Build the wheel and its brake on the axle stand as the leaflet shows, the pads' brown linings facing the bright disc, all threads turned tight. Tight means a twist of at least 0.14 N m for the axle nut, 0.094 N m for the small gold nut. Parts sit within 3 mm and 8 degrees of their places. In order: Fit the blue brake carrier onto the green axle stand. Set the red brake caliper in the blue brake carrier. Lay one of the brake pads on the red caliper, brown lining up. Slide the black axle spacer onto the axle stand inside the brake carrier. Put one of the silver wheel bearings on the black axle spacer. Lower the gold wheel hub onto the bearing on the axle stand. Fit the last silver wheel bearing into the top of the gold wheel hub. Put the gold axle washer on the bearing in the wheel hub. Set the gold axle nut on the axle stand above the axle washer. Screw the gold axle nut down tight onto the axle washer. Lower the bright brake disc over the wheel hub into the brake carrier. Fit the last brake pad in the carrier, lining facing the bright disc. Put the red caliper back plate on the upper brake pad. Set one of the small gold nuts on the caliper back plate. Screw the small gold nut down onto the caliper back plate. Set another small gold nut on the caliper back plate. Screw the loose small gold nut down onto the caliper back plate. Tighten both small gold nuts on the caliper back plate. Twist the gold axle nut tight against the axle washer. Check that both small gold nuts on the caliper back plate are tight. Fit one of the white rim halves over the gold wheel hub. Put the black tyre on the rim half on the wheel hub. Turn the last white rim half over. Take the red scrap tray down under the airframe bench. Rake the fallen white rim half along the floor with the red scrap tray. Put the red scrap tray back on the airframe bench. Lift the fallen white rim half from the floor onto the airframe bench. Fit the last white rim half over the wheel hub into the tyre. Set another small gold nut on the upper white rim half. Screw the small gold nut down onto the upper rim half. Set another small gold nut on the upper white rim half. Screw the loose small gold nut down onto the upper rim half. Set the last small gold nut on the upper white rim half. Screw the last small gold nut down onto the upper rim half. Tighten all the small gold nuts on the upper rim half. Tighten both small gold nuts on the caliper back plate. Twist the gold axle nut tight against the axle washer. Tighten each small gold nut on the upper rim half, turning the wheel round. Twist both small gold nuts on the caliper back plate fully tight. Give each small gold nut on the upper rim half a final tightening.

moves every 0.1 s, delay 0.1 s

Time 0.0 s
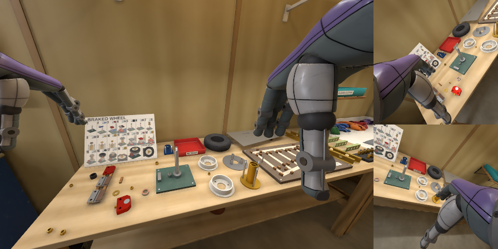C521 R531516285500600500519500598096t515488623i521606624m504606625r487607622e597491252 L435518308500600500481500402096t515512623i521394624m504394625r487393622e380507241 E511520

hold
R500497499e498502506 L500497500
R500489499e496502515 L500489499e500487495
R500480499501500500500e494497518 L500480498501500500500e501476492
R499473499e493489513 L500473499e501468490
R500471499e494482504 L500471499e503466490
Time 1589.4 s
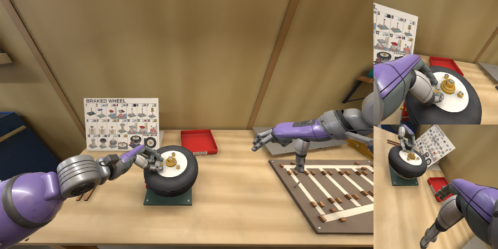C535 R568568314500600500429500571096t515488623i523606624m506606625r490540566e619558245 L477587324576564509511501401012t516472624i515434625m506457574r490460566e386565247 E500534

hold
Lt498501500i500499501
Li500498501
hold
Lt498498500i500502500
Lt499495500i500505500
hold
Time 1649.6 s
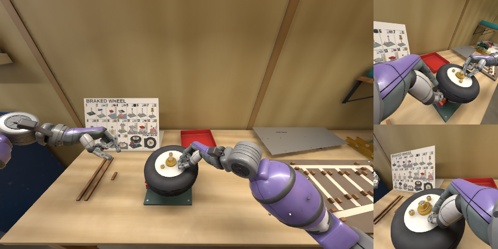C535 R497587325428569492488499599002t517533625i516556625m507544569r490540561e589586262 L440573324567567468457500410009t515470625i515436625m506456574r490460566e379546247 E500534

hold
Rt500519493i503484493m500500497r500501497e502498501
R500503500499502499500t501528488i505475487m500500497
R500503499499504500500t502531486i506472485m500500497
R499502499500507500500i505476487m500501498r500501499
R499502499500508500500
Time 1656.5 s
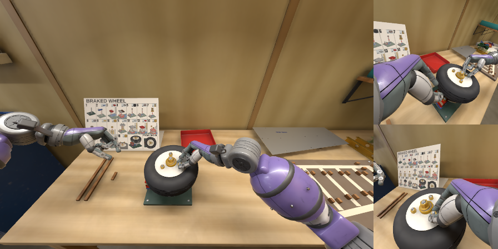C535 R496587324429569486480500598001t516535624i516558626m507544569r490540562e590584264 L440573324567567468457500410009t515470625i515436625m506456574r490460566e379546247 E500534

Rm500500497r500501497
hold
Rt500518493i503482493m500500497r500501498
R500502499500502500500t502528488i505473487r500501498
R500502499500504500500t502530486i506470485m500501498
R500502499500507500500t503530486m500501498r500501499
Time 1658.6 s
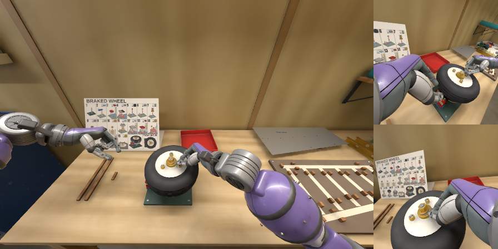C535 R496586324428569506508499600000t522542622i517552623m507544566r490541560e585590260 L440574324567567468457500410009t515470625i515436625m506456574r490460566e380546247 E500534

Rt492487503i498513502r500500504
Rt494493501m500500502r500500502
Ri499506501m500500502
Rt496496500m500500502
Rm500500502
Rt496497500i499503501
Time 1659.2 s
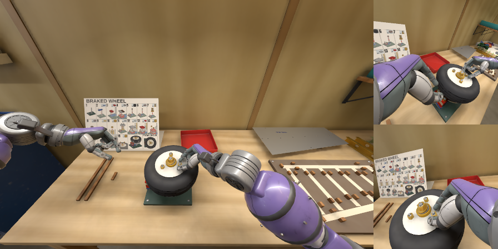C535 R496587324428569506508500600010t516529624i515565625m506544573r490540566e585590259 L440573324567567468457500410009t515470625i515436625m506456574r490460566e379546247 E500534

Rt497499500i499502500
Rt499505499i500495499m500500499r500500499
R500502500t500511497i501490497m500500497r500500497
R500499500t500515496i502486496
R499496500499499500500t500510497i502491497m500500497r500500497
R499495501497495500500t499502500i500500501m500500497r500500497
R500497502495490500500t501501500i500501500m500500497r500500497
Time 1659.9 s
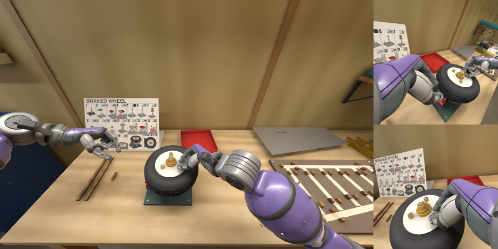C535 R496587324428570505507501600002t515535623i516559624m506544571r490540563e585590260 L440573324567567468457500410009t515470625i515436625m506456574r490460566e379546247 E500534

R501500503495489500500t500499501i499503501m500500497r500501497
R500500502495489500500r500501499
R500499501t499499501m499500500
R500499500498497500500t499493501i499504501m500500504r500499506
Rt499494501i499504501
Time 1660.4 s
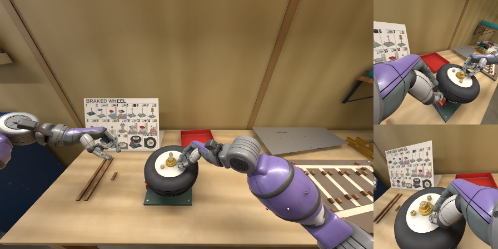C535 R496586324429569488491508599002t515535624i516560624m506544567r490541560e588585265 L440573324567567468457500410009t515470625i515436625m506456574r490460566e379546247 E500534

R500500500500500500500r500500505
R500501500m500500502
R500503500m500500502r500500501
R500504500t501500500m500500502
R500505501m500500502
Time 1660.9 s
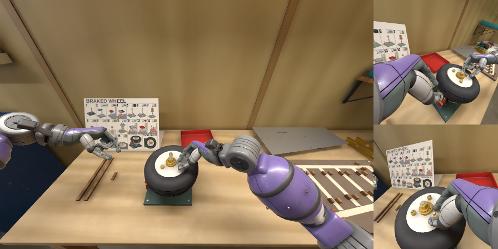C535 R496586324429569487490509599010t514529625i515564625m506544572r490540566e588585265 L440573324567567468457500410009t515470625i515436625m506456574r490460566e379546247 E500534

R500505501
R500505500
hold
Ri499503501
hold
Ri499504501
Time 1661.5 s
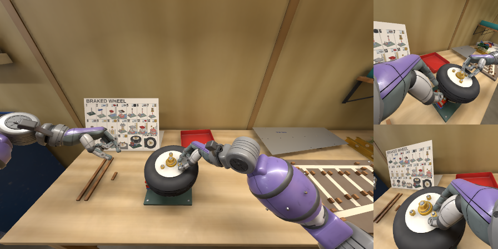C535 R496587324429569488491508599009t515529625i516562625m507544574r490540566e588585264 L440574324567567468457500410009t515470625i515436625m506456574r490460566e379546247 E500534

hold
R500505499
Ri498505501
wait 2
Rt500506500i500497501
hold
Rt500506500i500495500
Rt500500499i500493500
Ri500493499
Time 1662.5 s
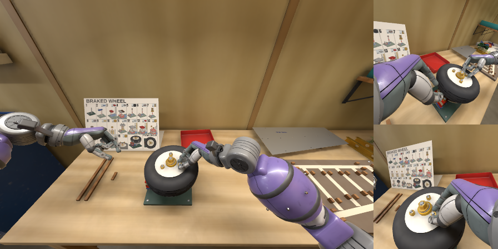C535 R497587324429569488491508599004t515533625i516559626m507544574r490540566e588585264 L440574324567567468457500410009t515470625i515436625m506456574r490460566e379546247 E500534

Rt500503499i500497499
Rt501511498i501494497r500500499
Rt501516496i501489496m500500497r500500497
Rt501518494i502485494
Rt501517495m500500497r500500497
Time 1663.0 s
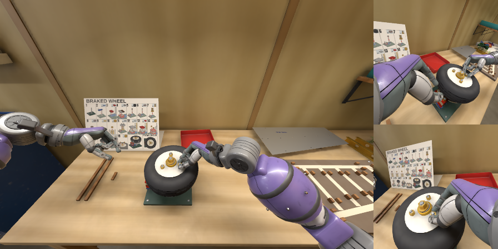C535 R497587324429569488491508599002t516534625i516557626m507544572r490540564e588585264 L440573324567567468457500410009t515470625i515436625m506456574r490460566e379546247 E500534

Rt501516495m500500497r500500497
Rm500500497r500500497
Rm500500497r500500497
hold
Rm500500497r500501497
R499504499499501499500t502524491i504480491m500500497
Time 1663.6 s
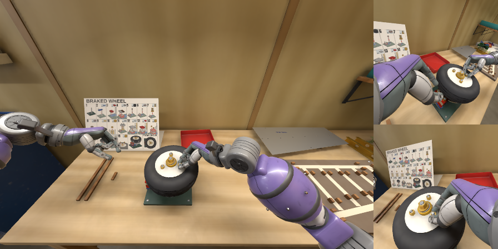C535 R497587324429569488491508599002t515533625i516556625m507544567r490540559e588585264 L440573324567567468457500410009t515470625i515436625m506456574r490460566e379546247 E500534

R500504499499504499500t502527489i504477489m500500497
R500504498499508500500t503528489i505476489m500501498r499501499
R500504498499510500500m500501498
R500503498500512500500t503525490r500501499
R500504498500514499500r500501499
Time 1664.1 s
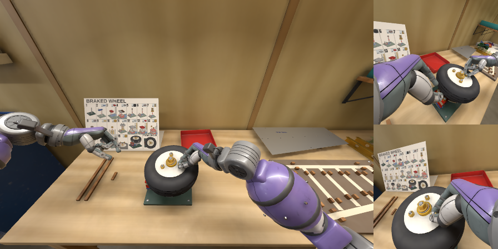C535 R497587324428569495502508600000t515537624i516554625m507545563r489542557e587587263 L440573324567567468457500410009t515470625i515436625m506456574r490460566e379546247 E500534

R500504498499512499500
Re496503499
hold
hold
hold
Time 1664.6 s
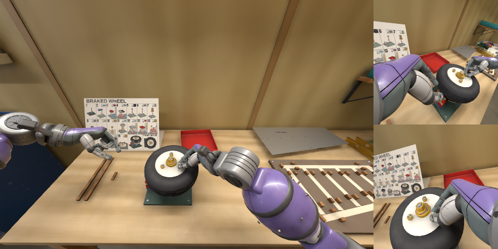C535 R497587324428569504514509599000t514537624i516554625m507545563r490543556e584590261 L440573324567567468457500410009t515470625i515436625m506456574r490460566e379546247 E500534

Rt502513496i502488496
Rt500501500i500499500
Rt500500499i500500499
Rt500500499i500501499
Rt500500499i500501499
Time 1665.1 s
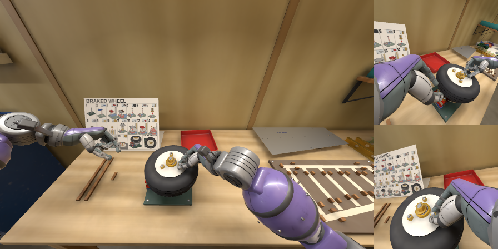C535 R497587324428569505514509599002t514533624i516556625m507545563r490543556e584590261 L440573324567567468457500410009t515470625i515436625m506456574r490460566e379546247 E500534

Rt500499500i499502500
Rt500496500i498507500m500499504r500499504
Rt500495500i498509500r500499505
Rt501495500i498510501m500499508r500499505
R500503500i498511502m499500505r500499505
Rt500499500i498511502m499501504r500499505
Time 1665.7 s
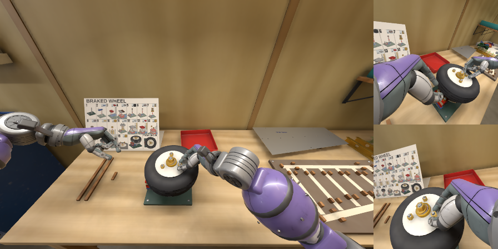C535 R497588324428569505514509599008t515528624i516559623m507544568r490542560e584590261 L440573324567567468457500410009t515470625i515436625m506456574r490460566e379546247 E500534

Rt500502500i498511502m500500502r500499504
Ri498511502m500500502
Rm500500502
Ri498510503m500500502
R500502501i497510503
R500498501500500500500
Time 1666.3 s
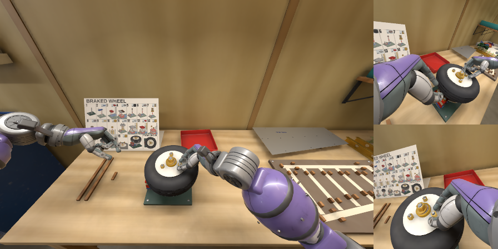C535 R497587324428569505514508599010t515529624i516564625m506544574r490540566e584590261 L440573324567567468457500410009t515470625i515436625m506456574r490460566e379546247 E500534

R500497501503496500500
R500498500507491499500
R500499500510487499500i499500500
R500500499511486500500i501494499
R500500500509489500500i501492498
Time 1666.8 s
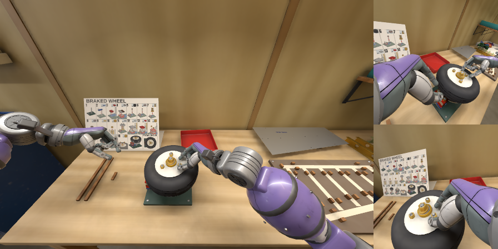C535 R496586324428569502501497600014t515529624i514572627m506544574r490540566e587588261 L440573324567567468457500410009t515470625i515436625m506456574r490460566e379546247 E500534

hold
hold
hold
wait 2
R500501500
hold
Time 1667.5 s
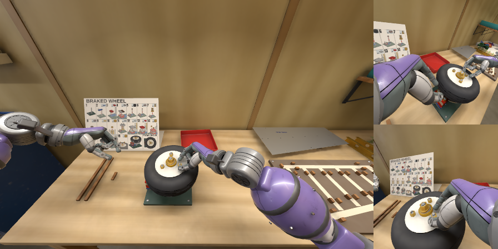C535 R496586324428569501494492599010t515529624i515565625m506544574r490540566e590587260 L440573324567567468457500410009t515470625i515436625m506456574r490460566e379546247 E500534

hold
hold
R500502499
R499504499
R499505499
R500505500
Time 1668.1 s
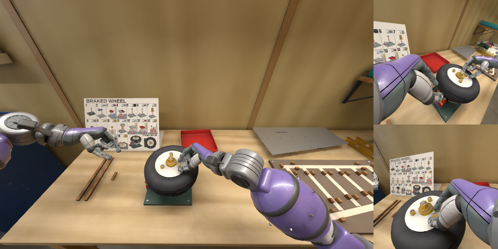C535 R496587323428569501494492599010t516529624i515565625m506544574r490540566e590587259 L440573324567567468457500410009t515470625i515436625m506456574r490460566e379546247 E500534

R500505500
Rt497499501
hold
Rt495498501
hold
Rt494497500
hold
Rt493497500
hold
Rt492496501
hold
Rt491496501
Rt494500500i500498500
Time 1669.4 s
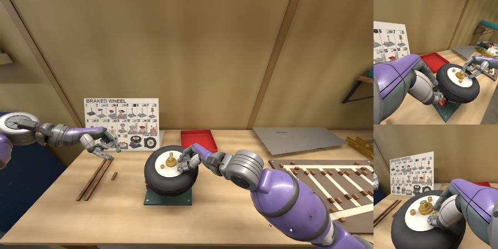C535 R496587323427569501494492599009t517531625i515565625m506544574r490540566e590587259 L440573324567567468457500410009t515470625i515436625m506456574r490460566e379546247 E500534

Rt497505500i500495500
Rt498505500
R500505501t498505500i501495500
Rt497506500i500499500
Rt496504500
Rt497506497i501494498
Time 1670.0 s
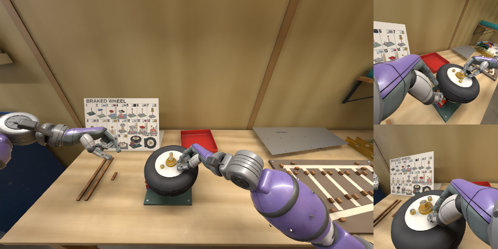C535 R496587323427569501494492599002t519535625i516561626m506544574r490540566e590587259 L440573324567567468457500410009t515470625i515436625m506456574r490460566e379546247 E500534

Rt497510495i502488496m500500497r500500497
Rt498514494i503484494
Rt497514495i502486495m500500497r500500497
Rm500500497r500500497
Rm500500497
Rm500500497r500501497
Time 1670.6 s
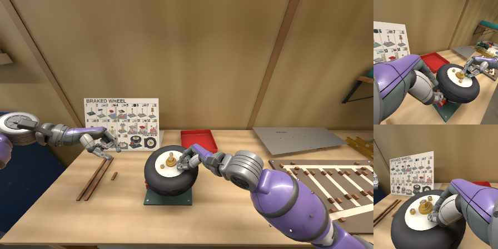C535 R496588323427569501494492599000t519536624i516559625m507544570r490540561e590587259 L440573324567567468457500410009t515470625i515436625m506456574r490460566e379546247 E500534

Rt498517494i503484494m500500497r500501497
R500503500500502499500t499525489i505475489m500500497
R500503500500504499500t499527488i505474488m500500497r500501498
R500503500500507500500m500500497r500501498
R500503500500508500500
R500502499500510500500m500501498r500501499
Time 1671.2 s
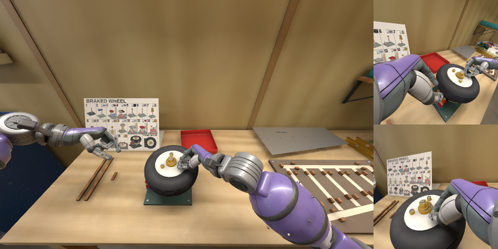C535 R496588323428569505499491600000t518540623i516556624m507544565r490542557e588589258 L440573324567567468457500410009t515470625i515436625m506456574r490460566e379546247 E500534

R500502499500511499500
R499502499500512500500t501523490
R499502499500511500500
R500502500500508500500
Re497501501
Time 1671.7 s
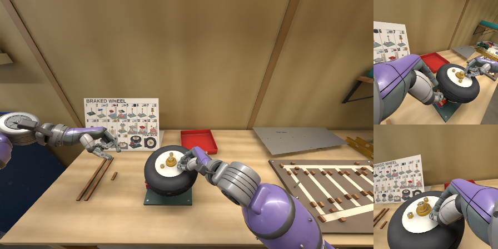C535 R496588323430569518517491598000t517541623i516556624m507545563r490543556e582595254 L440573324567567468457500410009t515470625i515436625m506456574r490460566e379546247 E500534

Rt502524489i505476489
hold
Rt501518492i503482492
Rt500506498i501494498
Rt500499500i500501500
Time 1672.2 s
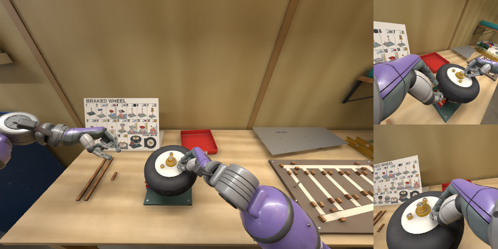C535 R496588323430569521520491598000t516541623i516556625m507545563r490543556e581595254 L440573324567567468457500410009t515470625i515436625m506456574r490460566e379546247 E500534

Rt500499500
Rt500498500i500502500
Rt500498500i500502500
Rt500494500i500505500m500499502r500499501
Rt499492500i499508500m500498504r500499505
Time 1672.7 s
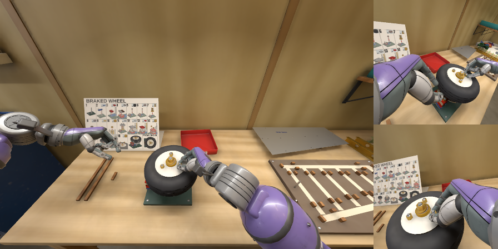C535 R496588323430569521520491598000t517537623i516558625m507545563r490543556e581595254 L440573324567567468457500410009t515470625i515436625m506456574r490460566e379546247 E500534

Rt498491501i499509501m500499507r500497506
Rt497491502i498508501r500498507
Rt497494502i499503501m499500507r500499506
R499502499t497501500i500497499r500500503
Rt498507498i501490498m500500501r500500499
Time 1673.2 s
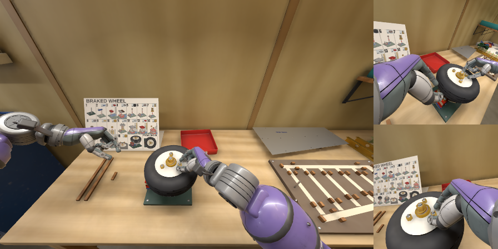C535 R496588323430569521520491598009t518531624i515568625m506543571r490540565e581595254 L440573324567567468457500410009t515470625i515436625m506456574r490460566e379546247 E500534

Rt499513496i502485496m500500497r500500497
Ri502488496
Rt498505499i501495499m500500497r500500497
R500502502t498502500i500498500m500500497r500500497
Rm500500497
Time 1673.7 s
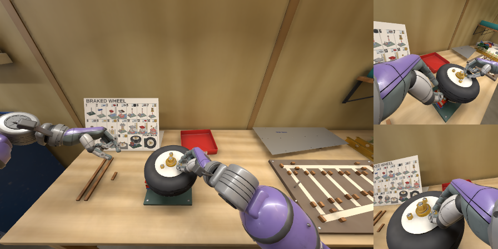C535 R496588323430569521520491598001t518536623i516561624m506543569r490540562e581595254 L440573324567567468457500410009t515470625i515436625m506456574r490460566e379546247 E500534

R500503502499500499500t498500500i499500500m500500497r500501497
Rt497499500i500501500m500501498
Rt497498500i500502500m500501500r500501500
R500503501500500500500t497498501i500503501m500500502r500500502
Rt497497501m500500503r500500503
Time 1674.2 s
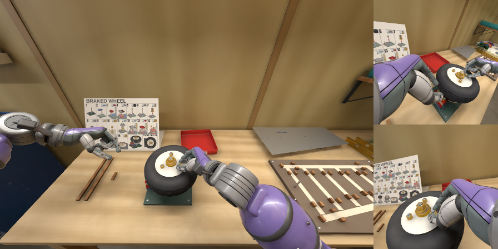C535 R496588323430569520520491598003t518535623i516562624m506544566r490541559e581595255 L440573324567567468457500410009t515470625i515436625m506456574r490460566e379546247 E500534

Rt497500500i500499500
Rt497501500m500500501
Rt497506499i500493498m500500499r500500499
Rt498510497i501490497m500500497r500501497
hold
Rt498509497i501492497m500500497r500501497
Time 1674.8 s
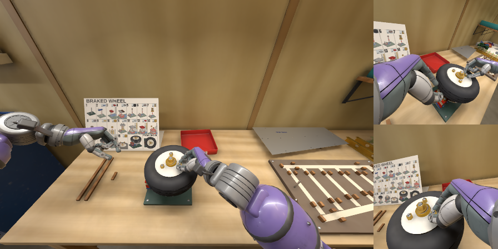C535 R496588323430569520520491598000t518537623i516559624m507544567r490542560e581595255 L440573324567567468457500410009t515470625i515436625m506456574r490460566e379546247 E500534

Rm500500497
Rm500501498r500501498
Rt499510497i502490497
R500502501500502499500t500519492i503481492
R500502501500504500500t500520491i503481491
